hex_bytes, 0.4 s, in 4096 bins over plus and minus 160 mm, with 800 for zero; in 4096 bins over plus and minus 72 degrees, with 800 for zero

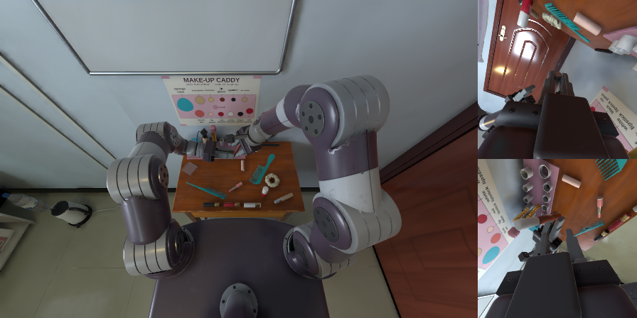R -4 575 417, -41 88 24, 40 41 -82, 34. L -33 653 444, 98 17 -6, 1 28 96, 14. Base. Head 0 57. Camera 1547, 0 84 54, 100 0 0

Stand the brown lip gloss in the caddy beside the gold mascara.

8CA7CD81B81A8C63E6A26800800800800800800FFF800800800800800
